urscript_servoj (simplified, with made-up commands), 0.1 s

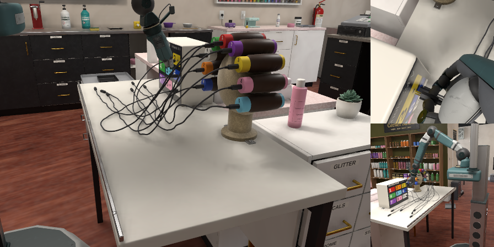R joints -4 47 107 4 111, 626 62 161, 45 59 -67, 0 -75 -66, 2, tips 19 34 106, 19 55 109, 7 46 62. Torso joints 787. Camera 254 -1036 370, 34 87 -36, 93 -36 2
servoj([-0.0638, 0.8202, 1.8758, 0.0766, 1.9366])
rq_move(251)
set_thumb([0.019, 0.034, 0.106])
set_index([0.019, 0.055, 0.109])
set_middle([0.007, 0.046, 0.062])
set_torso([0.787])

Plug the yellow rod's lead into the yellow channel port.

servoj([-0.0640, 0.8292, 1.8551, 0.0886, 1.9368])
rq_move(255)
set_thumb([0.019, 0.043, 0.101])
set_index([0.022, 0.042, 0.100])
